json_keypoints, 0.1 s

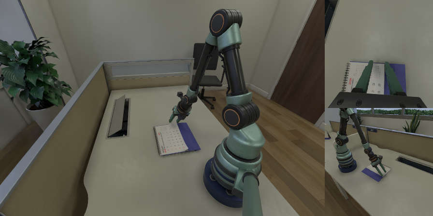R 343 -177 38, 45 -23 -86, -70 -69 -18, 34. Camera 31 387 528, 49 -69 -53, -82 -57 0
{"arm": {"points": [288.8, -149.2, 141.7, 361.5, -158.2, 42.8, 323.6, -195.9, 33.3]}}

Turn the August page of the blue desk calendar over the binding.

{"arm": {"points": [291.2, -143.9, 153.9, 364.1, -151.7, 55.1, 326.3, -189.2, 45.1]}}
